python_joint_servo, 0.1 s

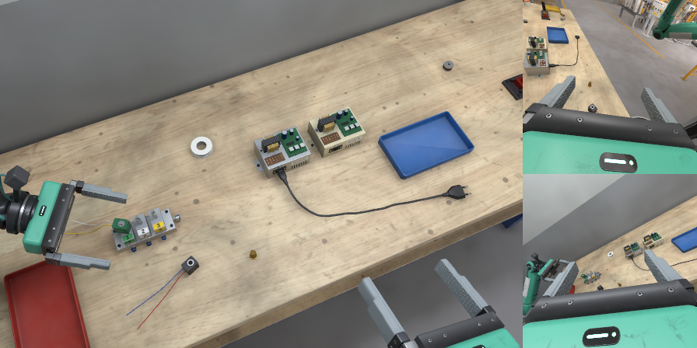R joints 57 38 -23 136 -120 76 47, 519 -109 423, 69 67 -28, 60 -74 -31, 110. L joints 4 55 17 115 -59 76 -45, 480 335 253, 27 -91 -30, -95 -30 8, 110. Torso joints 658. Camera 318 6 978, 43 17 -89, 37 -93 1
right.servo_j([1.003, 0.660, -0.406, 2.371, -2.086, 1.332, 0.825])
right.gripper.move(0.110)
left.servo_j([0.069, 0.952, 0.299, 2.011, -1.025, 1.326, -0.794])
left.gripper.move(0.110)
torso.move(0.658)

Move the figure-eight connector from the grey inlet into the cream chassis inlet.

right.servo_j([1.005, 0.660, -0.407, 2.371, -2.085, 1.335, 0.826])
right.gripper.move(0.070)
left.servo_j([0.070, 0.953, 0.299, 2.009, -1.024, 1.326, -0.794])
